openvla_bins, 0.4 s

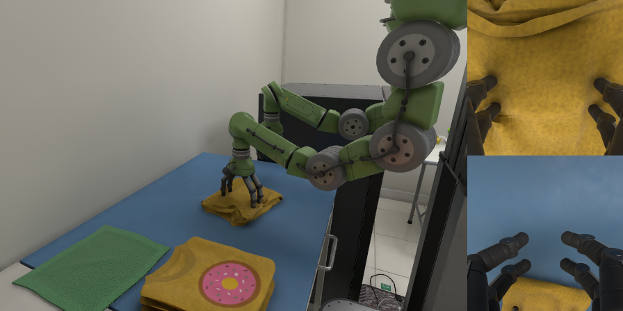R 149 1 1118, 1 94 35, 90 14 -40, 37, tips 19 -26 146, 18 27 147, -18 26 147, -18 -26 147. L 26 143 949, 1 94 35, -78 -22 59, 112, tips 19 64 146, 18 -64 147, -18 -64 147, -18 64 147. Base. Camera 488, -1 -94 -35

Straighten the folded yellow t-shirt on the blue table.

128 128 128 128 128 128 74 128 128 128 128 128 128 128 128 128 128 128 128 137 133 113 128 81 110 227 127 128 129 128 128 127 128 128 128 128 128 128 128 128 128
